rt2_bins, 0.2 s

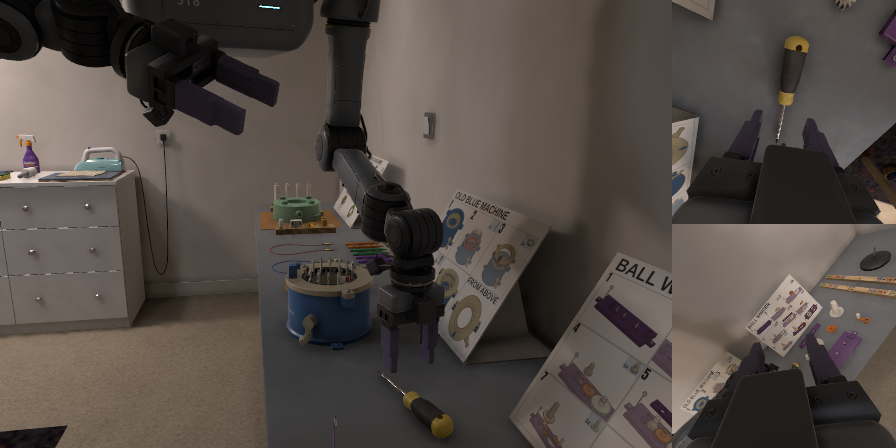R 434 -71 475, 59 71 -40, 58 -71 -40, 60. L 353 197 80, 0 0 -100, -1 -100 0, 58. Base. Camera 966 -216 473, -88 41 -23, 42 91 1

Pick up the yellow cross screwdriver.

0 128 128 128 128 128 128 92 137 127 115 126 128 128 98 128 128 128
